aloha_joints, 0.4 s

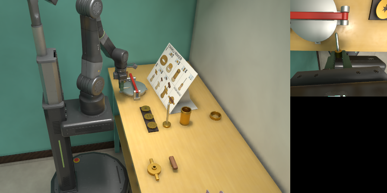R joints -44 11 134 -1 35 39, 250 94 95, 1 0 -100, 10 -100 0, 18. Torso joints 490. Base. Camera -15 -1441 1153, 21 78 -58, 97 -24 4
[-0.775, 0.197, 2.335, -0.010, 0.608, 0.684, 0.17, 0.490, 0.000, 0.000, 0.000]

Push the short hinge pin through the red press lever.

[-0.729, 0.267, 2.379, -0.028, 0.495, 0.763, 0.00, 0.490, 0.000, 0.000, 0.000]
